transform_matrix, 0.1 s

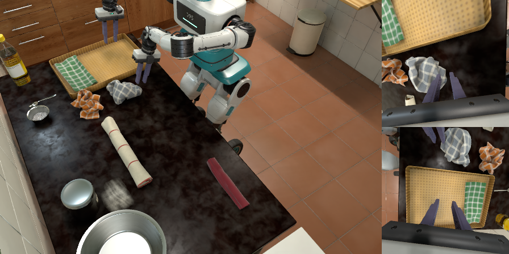R 408 -324 932, 17 -2 -98, 98 -13 18, 40. L 397 -86 814, 34 -4 -94, -93 12 -34, 28. Base. Camera 974 1015 1897, -41 -50 -77, -77 63 0
right matrix: 0.131 0.976 0.175 0.408 0.991 -0.131 -0.016 -0.324 0.007 0.175 -0.984 0.932; gripper: 0.040
left matrix: -0.126 -0.933 0.338 0.397 -0.992 0.119 -0.041 -0.086 -0.002 -0.340 -0.940 0.814; gripper: 0.028
base: 0.000 0.000 0.000

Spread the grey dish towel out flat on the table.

right matrix: 0.132 0.976 0.172 0.409 0.991 -0.131 -0.019 -0.326 0.004 0.173 -0.985 0.932
left matrix: -0.128 -0.932 0.340 0.407 -0.992 0.119 -0.046 -0.089 0.003 -0.343 -0.939 0.785
